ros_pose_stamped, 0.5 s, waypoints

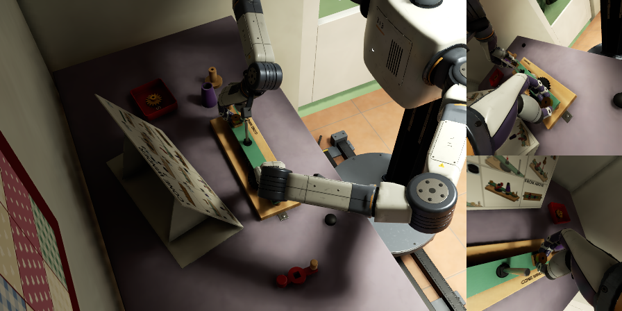R 525 -116 80, -13 -6 -99, 72 -69 -6, 19, tips 15 30 124, 24 63 125, 6 63 125, -10 43 56, -22 42 51. L 527 158 71, 0 0 -100, 36 93 0, 18, tips 16 -30 124, 24 -63 125, 6 -64 125, -10 -43 56, -22 -42 51. Base. Camera 866 853 1252, -19 -57 -80, -92 39 -6
right_pose: {position: {x: 0.5254, y: -0.1164, z: 0.0802}, orientation: {x: 0.916, y: 0.395, z: -0.072, w: 0.001}}
right_gripper: {position: 0.0186}
right_thumb: {thumb_x: 0.0155, thumb_y: 0.0297, thumb_z: 0.1239}
right_index: {index_x: 0.0239, index_y: 0.0630, index_z: 0.1247}
right_middle: {middle_x: 0.0061, middle_y: 0.0635, middle_z: 0.1251}
right_ring: {ring_x: -0.0100, ring_y: 0.0433, ring_z: 0.0556}
right_little: {little_x: -0.0218, little_y: 0.0416, little_z: 0.0508}
left_pose: {position: {x: 0.5265, y: 0.1583, z: 0.0706}, orientation: {x: 0.181, y: 0.983, z: -0.001, w: 0.001}}
left_gripper: {position: 0.0185}
left_thumb: {thumb_x: 0.0162, thumb_y: -0.0300, thumb_z: 0.1241}
left_index: {index_x: 0.0237, index_y: -0.0634, index_z: 0.1255}
left_middle: {middle_x: 0.0060, middle_y: -0.0636, middle_z: 0.1249}
left_ring: {ring_x: -0.0100, ring_y: -0.0428, ring_z: 0.0559}
left_little: {little_x: -0.0216, little_y: -0.0416, little_z: 0.0508}
base: {forward: 0.0000, left: 0.0000, turn_left: 0.000}

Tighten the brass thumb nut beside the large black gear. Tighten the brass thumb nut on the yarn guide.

right_pose: {position: {x: 0.5245, y: -0.1175, z: 0.0803}, orientation: {x: 0.948, y: 0.310, z: -0.076, w: -0.004}}
right_gripper: {position: 0.0031}
right_thumb: {thumb_x: 0.0155, thumb_y: 0.0408, thumb_z: 0.1207}
right_index: {index_x: 0.0227, index_y: 0.0578, index_z: 0.1240}
right_middle: {middle_x: 0.0057, middle_y: 0.0579, middle_z: 0.1230}
right_ring: {ring_x: -0.0101, ring_y: 0.0436, ring_z: 0.0553}
right_little: {little_x: -0.0214, little_y: 0.0416, little_z: 0.0508}
left_pose: {position: {x: 0.5251, y: 0.1582, z: 0.0706}, orientation: {x: 0.274, y: 0.962, z: -0.001, w: 0.001}}
left_gripper: {position: 0.0040}
left_thumb: {thumb_x: 0.0163, thumb_y: -0.0395, thumb_z: 0.1211}
left_index: {index_x: 0.0226, index_y: -0.0570, index_z: 0.1235}
left_middle: {middle_x: 0.0061, middle_y: -0.0595, middle_z: 0.1229}
left_ring: {ring_x: -0.0101, ring_y: -0.0431, ring_z: 0.0557}
left_little: {little_x: -0.0210, little_y: -0.0408, little_z: 0.0515}
base: {forward: 0.0001, left: 0.0001, turn_left: 0.000}
